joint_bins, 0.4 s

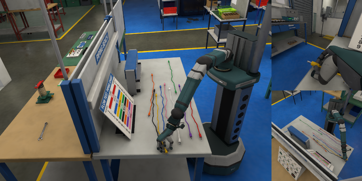R joints -26 72 61 -2 50, 755 381 2, 11 57 -81, 98 -20 -1, 1, tips 17 35 106, 18 57 108, 7 45 63. Torso joints 680. Base. Camera 1118 1064 964, -25 -79 -55, -93 36 -9

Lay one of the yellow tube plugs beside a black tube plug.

128 128 128 128 128 0 126 121 133 126 134 134 128 128 128 128 128 128 128
